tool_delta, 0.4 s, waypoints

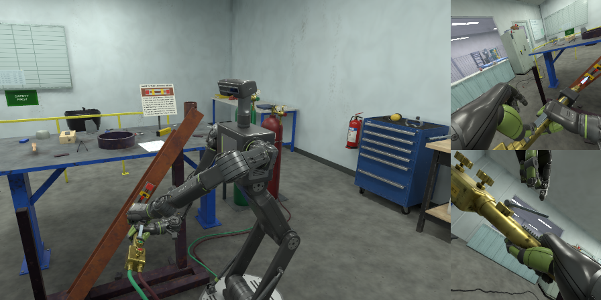R -418 772 1102, -70 58 -43, -52 -81 -25, 0, tips 76 59 100, 20 34 82, 6 28 75, -8 25 73, -19 25 74. L -343 630 1059, -23 88 43, 92 33 -19, 25, tips 15 -19 125, 15 -75 126, 6 -43 74, -10 -40 66, -22 -39 59. Base. Camera 1606, 0 29 96, 100 -1 0

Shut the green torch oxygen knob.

R501502496502503504500t492521489i500498497m500501496r500500498l502500495 L501500499500500500499t500499500i500501500m500500500r500500500l500500500
